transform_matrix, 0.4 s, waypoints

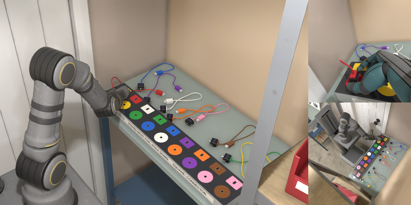R 448 254 918, 10 81 -58, 99 -12 1, 21, tips 13 16 105, 13 62 105, 5 36 60. Base. Camera -155 -722 1838, 48 59 -65, 78 -62 1
matrix: 0.059 0.993 0.101 0.448 0.578 -0.117 0.807 0.254 0.814 0.011 -0.581 0.918; gripper: 0.021; thumb: 0.013 0.016 0.105; index: 0.013 0.062 0.105; middle: 0.005 0.036 0.060
base: 0.000 0.000 0.000

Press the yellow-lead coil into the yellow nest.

matrix: 0.059 0.995 0.080 0.454 0.626 -0.099 0.774 0.198 0.778 0.004 -0.629 0.970; gripper: 0.020; thumb: 0.012 0.016 0.105; index: 0.014 0.062 0.106; middle: 0.005 0.036 0.062
base: 0.000 0.000 0.001
